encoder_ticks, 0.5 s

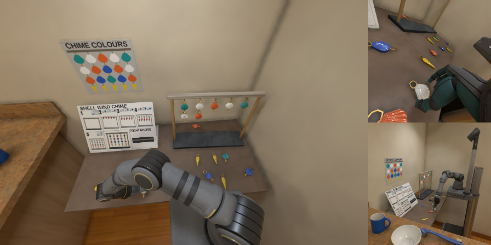R joints -55 70 20 75 137 -76 3, 282 332 25, 18 1 -98, 5 -100 0, 33, tips 13 8 104, 13 71 105, 5 36 62. Torso joints 590. Base. Head -7 49. Camera 17 151 820, 66 -8 -75, -12 -99 0
1421,2849,2270,2903,3611,1180,2086,33,13,8,104,13,71,105,5,36,62,590,0,0,2048,1971,2601

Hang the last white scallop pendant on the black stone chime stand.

1419,2875,2267,2882,3605,1188,2086,33,13,8,104,13,70,105,5,36,62,590,0,0,2048,1971,2601
